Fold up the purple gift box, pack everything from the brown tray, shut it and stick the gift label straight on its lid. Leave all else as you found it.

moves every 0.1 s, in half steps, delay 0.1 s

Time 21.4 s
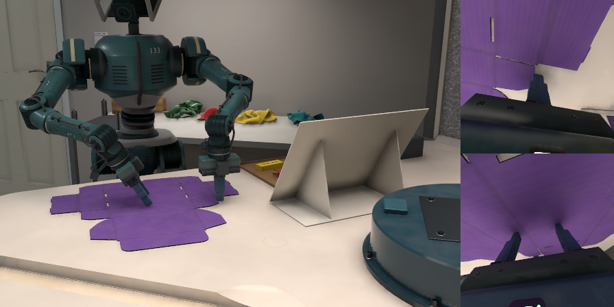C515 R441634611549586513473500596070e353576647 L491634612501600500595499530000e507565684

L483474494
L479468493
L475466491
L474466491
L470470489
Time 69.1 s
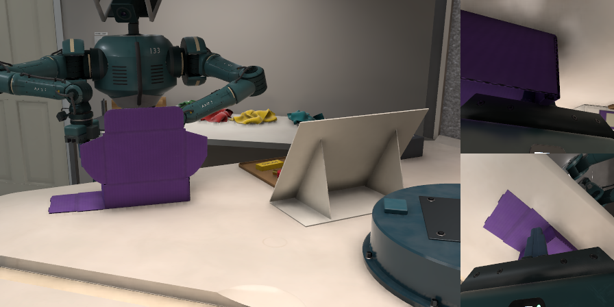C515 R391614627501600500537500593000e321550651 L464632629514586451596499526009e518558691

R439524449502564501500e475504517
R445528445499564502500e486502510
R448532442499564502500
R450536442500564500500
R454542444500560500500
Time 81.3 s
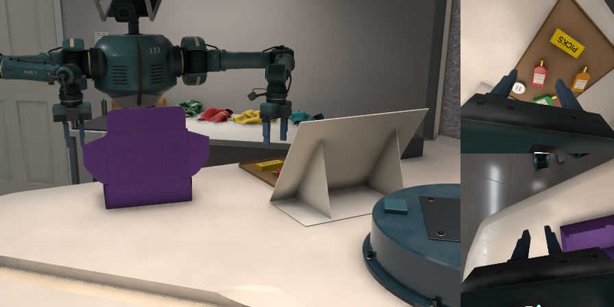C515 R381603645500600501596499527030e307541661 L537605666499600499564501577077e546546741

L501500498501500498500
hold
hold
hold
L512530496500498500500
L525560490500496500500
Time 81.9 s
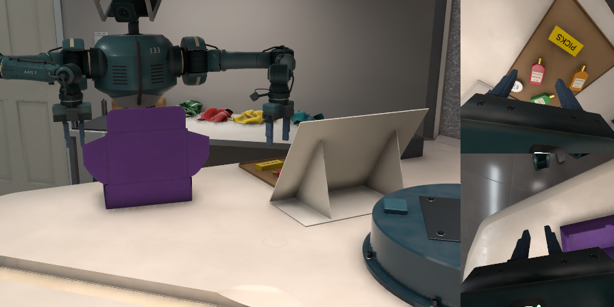C515 R381603644500600501596499527030e308541661 L537605666500600500564500577077e546546741

L527574488500496500500
L523574489500496500500e498512482
L517576493
L512572496
L505556498
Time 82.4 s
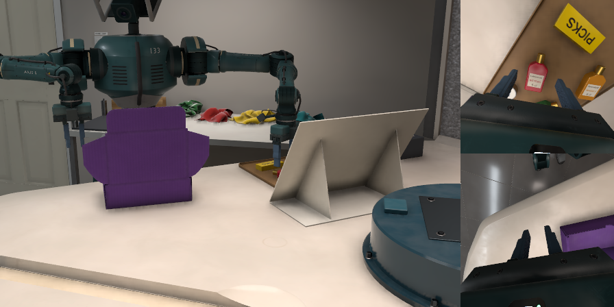C515 R381603644500600501596499527030e308541661 L543624663500600500561500579077e546550737

L503534499
L500514500
hold
L500500500
L500500500500500500460
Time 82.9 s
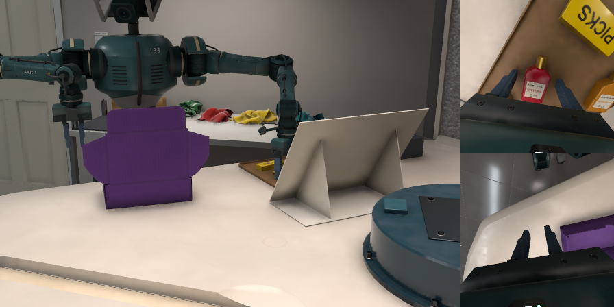C515 R381603644500600501596499527030e307541661 L544633663500600500562500579077e545553735

L500500500500500500460
L498500499500500500460
L500500500500500500460
L500500500500500500460
L500500500500500500460
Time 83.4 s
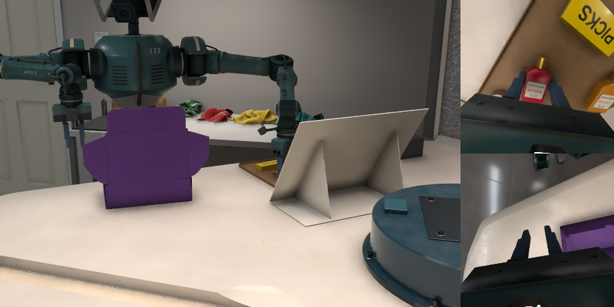C515 R381603644500600501596499527030e307541661 L544633663500600500562500579046e545553735

L500500500500500500490
L500500500500500500490
L500500500500500500490
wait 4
L500456500
L496414499
L479400493500504500500
L460414486500510500500
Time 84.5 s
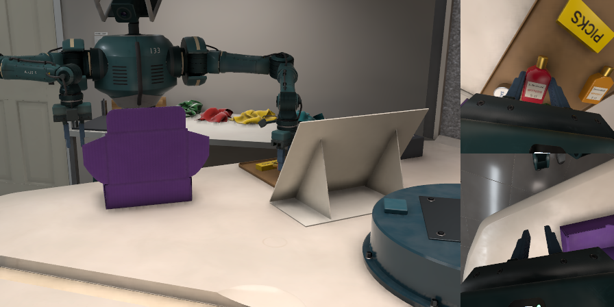C515 R381603644500600501596499527030e308541661 L544623663500600500562500579045e546551737

L435444475500516500500e497480473
L414474468502518501500e490486456
L404492466502518501500e484494448
L402500466500518500500e482498443
L403500464500518500500e479500438
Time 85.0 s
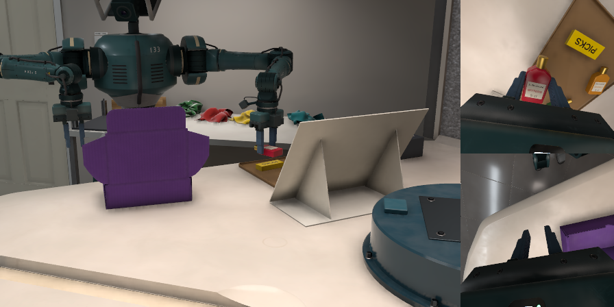C515 R381603644500600501596499527030e308541661 L525610656500600500572500570045e544547729

L403500464499518502500e474500436
L403502464499518502500e471498437
L404500464500518500500e464498432
L404500464500518500500e459500430
L403500464498518499500e455504434
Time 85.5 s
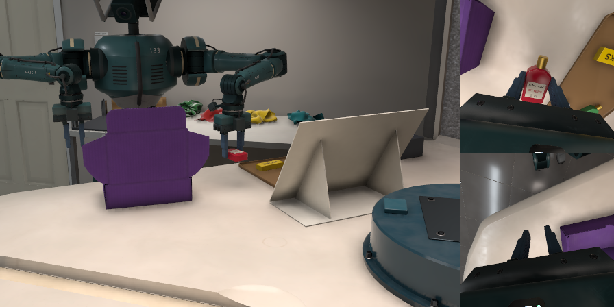C515 R381603644500600501596499527030e308541661 L498611646500600500583499556045e536546711

L403500464497518501500e450500436
L404500466499518502500
L404500464500518500500
L404500464500518500500
L404502464500518500500
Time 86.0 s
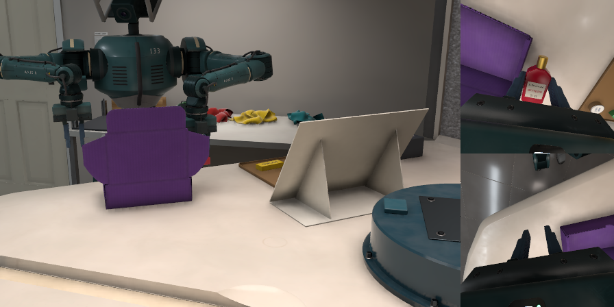C515 R381603644500600501596499527030e308541661 L472611636500600500591500541045e522547693

L403502464499518502500e423502448
L402500466497514501500e419500453
L404500466498510499500e413502457
L404500464e406504461
L403500464e404506471
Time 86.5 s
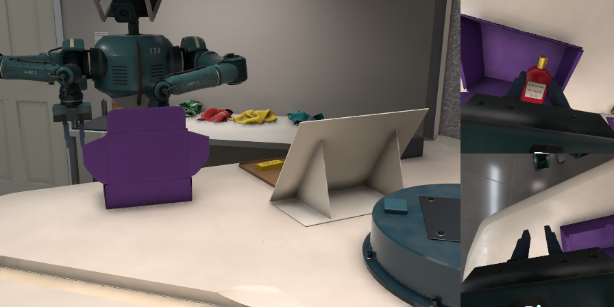C515 R381603644500600501596500527030e308541661 L445611627501600500596499528045e499548678

L404500464e397508474
L410502466e398506483
L445502481
L483498494
hold
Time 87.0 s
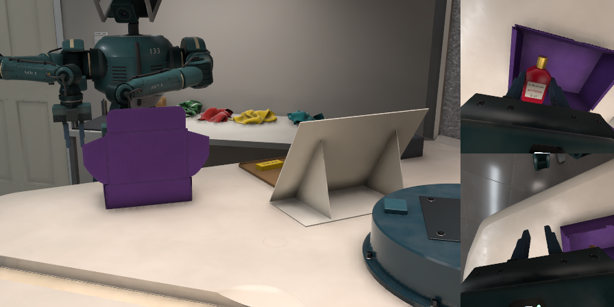C515 R381603644501600501596499527030e307541661 L421611619501600500596499527045e474549672

L503500499
hold
L500506500
L500534500
L501566498
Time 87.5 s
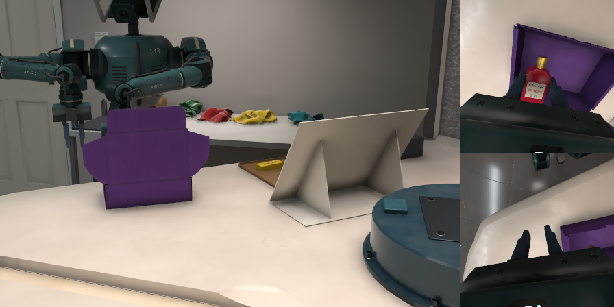C515 R381603644500600501596499527030e307541661 L422612618500600500596500527045e474550672

L500582500
L500580500
L500560500
L502536501500500500514
L502516501500500500512
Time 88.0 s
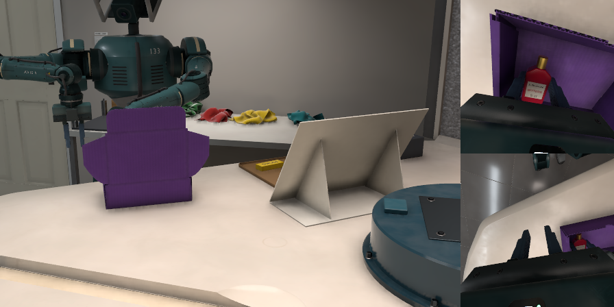C515 R381603644500600501596499527030e307541661 L422630618500600500596500527045e471561673

L500504500
hold
L500492500
L500452500e508468494
L502410501e519444494
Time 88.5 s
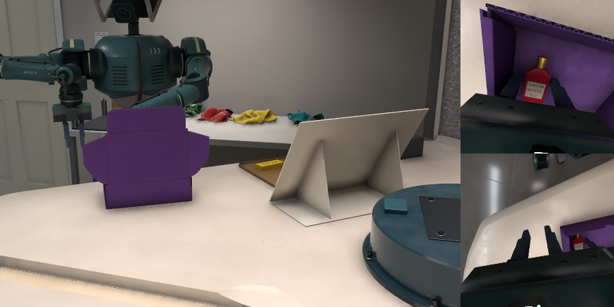C515 R381603644500600501596499527030e307541661 L422632618500600500596500527057e471561673

L507392505e529438497
L519400513e542446502
L550430528e572462506
L578462542e603474521
L595484550e612482531
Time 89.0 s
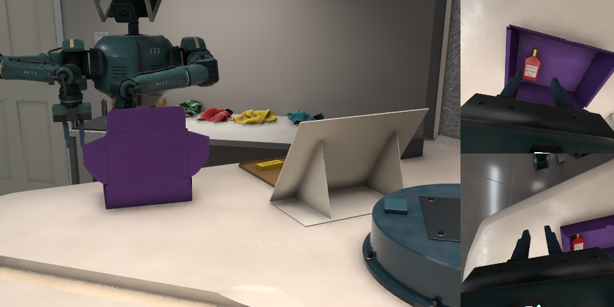C515 R381603644501600501596499527030e307541661 L427608621500600499596500527057e482547673

L595496555502500501521
L595500555502496501500
L598500553500492500500
L598502553501488498500
L597502555503484499500e582496563
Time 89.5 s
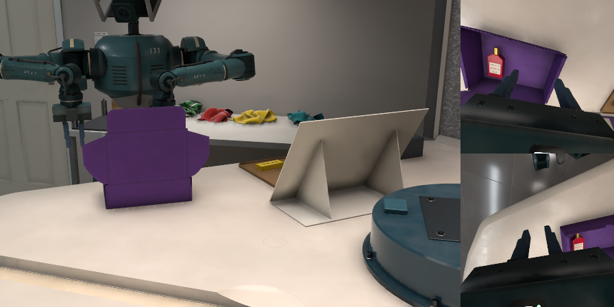C515 R381603644501600501596499527030e307541661 L453606636500600499595501530077e511545685

L597502555502482501500e577492569
L598502553502482501500
L596502553502482501500
L596498553500482500500
L595500555501484498500
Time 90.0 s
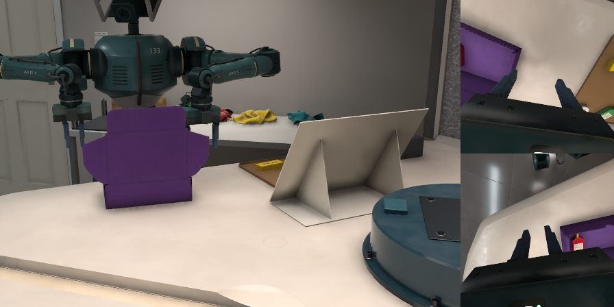C515 R381603644501600501596499527030e307541661 L479606650500600499589501545078e532544705

L595500555503484499500
L596500553503482499500e537498589
L598500553500482500500e532498596
L595498555500482500500e524502595
L595500555501482498500e517506591
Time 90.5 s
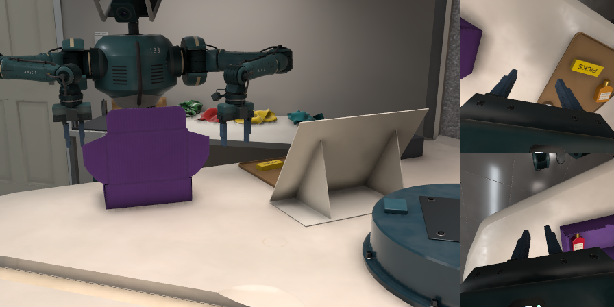C515 R381603644501600501596499527030e307541661 L506605665500600499581501559078e544545731

L596500553501484498500e509506588
L596500553502484501500
L596500553502482501500
L596498553500482500500
L595498555501484498500
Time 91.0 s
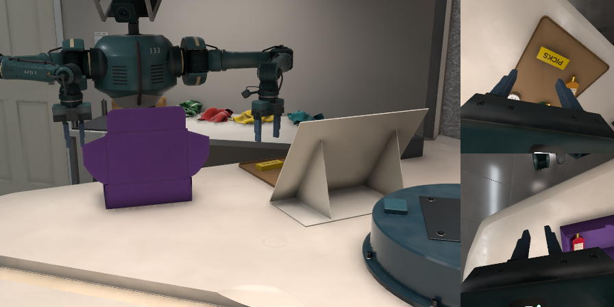C515 R381603644501600501596499527030e307541661 L532605680500600500570500572078e547547754

L595500555501484498500
L596500553500482500500
L589500548500482500500
L553500529
L518498510
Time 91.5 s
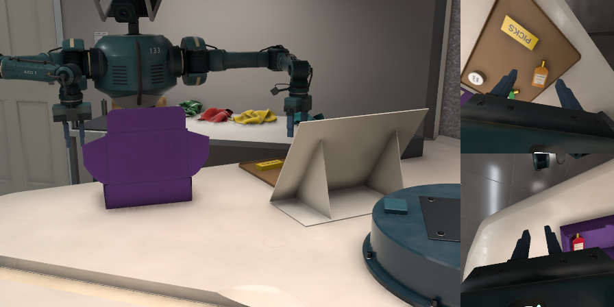C515 R381603644501600501596499527030e307541661 L558605694499600500557501582078e544548769

hold
hold
hold
L511532493
L519562488
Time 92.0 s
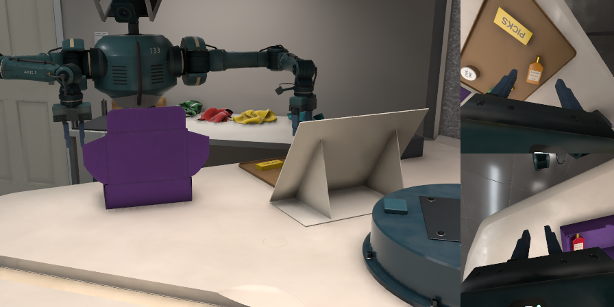C515 R381603644500600501596499527030e307541661 L560605696500600500556500583078e544548770

L522574486
L520574490
L515574493
L510572495
L503556497
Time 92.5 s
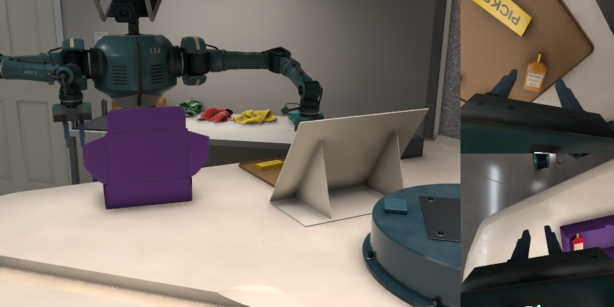C515 R381603644500600501596499527030e308541661 L565624693500600500557500582078e546549763

L500534500
L500514500
hold
L500500500
L500500500500498500460
